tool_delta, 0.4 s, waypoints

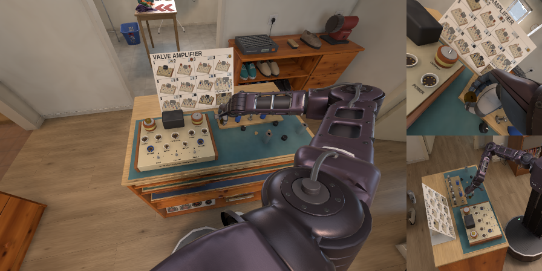R 88 511 474, 0 100 0, -22 0 97, 19, tips 13 23 104, 20 55 105, 5 55 105, -8 35 47, -18 34 43. Base. Head -35 53. Camera 614, 0 80 61, 100 0 0

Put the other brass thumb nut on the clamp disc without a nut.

R567541474499501467486t502519493i499490497m500490496r500500500l500500500
